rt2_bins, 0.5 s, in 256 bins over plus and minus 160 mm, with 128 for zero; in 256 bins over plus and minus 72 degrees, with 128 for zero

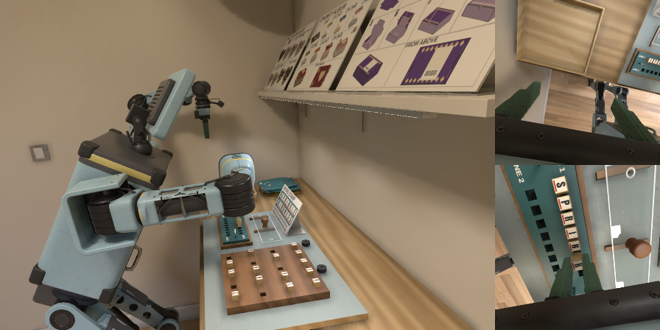R 433 -1 82, 0 0 -100, 100 0 0, 16. L 358 394 351, 0 0 -100, 0 -100 0, 110. Base. Camera 326 -1093 554, 14 96 -24, 98 -16 -8

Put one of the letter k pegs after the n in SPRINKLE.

0 128 127 124 128 128 127 255 128 128 128 128 128 128 0 128 128 128
